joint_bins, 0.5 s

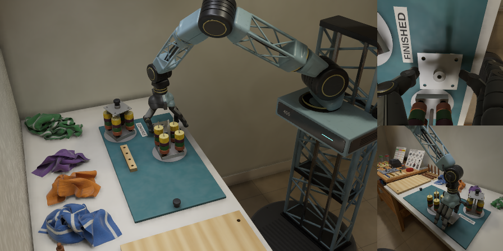R joints 21 54 -39 103 48 43 106, 487 -503 57, -2 1 -100, -98 22 2, 86, tips 0 -57 176, 30 102 173, 0 52 178, -30 102 173. Torso joints 571. Camera 1274 897 1104, -46 -70 -55, -83 55 0

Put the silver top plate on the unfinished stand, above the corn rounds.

105 99 106 135 106 150 148 119 128 128 128 128 127 128 128 128 128 128 125 129 128
